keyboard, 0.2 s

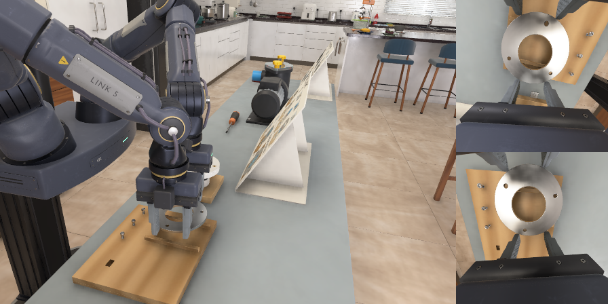R -91 416 510, 0 100 -1, 99 0 -12, 50. L -76 416 638, 0 100 1, -99 0 12, 50. Base. Camera 486, 2 43 90, 100 -5 0

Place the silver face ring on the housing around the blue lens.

R> a1 r25 w22 e4 x1 L> d6 r26 w21 e4 x1
